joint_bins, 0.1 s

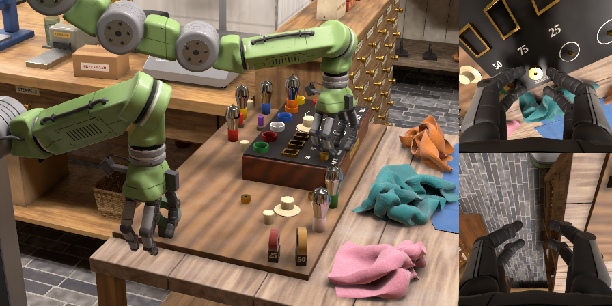R joints -2 -16 94 36 117 151 30, 503 -179 152, 0 0 -100, 0 100 0, 40, tips 18 -28 146, 18 28 146, -18 28 146, -18 -28 146. L joints 21 57 6 36 44 -119 -98, 673 407 103, 6 -3 -100, 48 88 0, 32, tips 18 24 146, 18 -24 146, -18 -22 147, -18 22 146. Torso joints 739. Base. Camera 1036 -1121 821, -34 84 -43, 93 38 0

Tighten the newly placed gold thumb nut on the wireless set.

128 128 128 128 128 128 128 81 128 128 128 128 128 128 128 128 128 128 128 128 128 127 131 125 125 130 158 64 128 128 128 128 128 128 128 128 128 128 128 128 128 128 128 128
